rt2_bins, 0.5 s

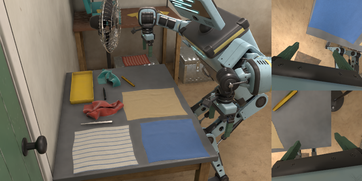R 408 -242 899, 0 0 -100, 0 -100 0, 110. L 332 497 875, 0 0 -100, 0 -100 0, 110. Base. Camera 854 1206 1554, -21 -82 -53, -97 26 -2

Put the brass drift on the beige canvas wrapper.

0 128 128 128 128 128 128 0 128 128 128 128 128 128 0 152 193 119
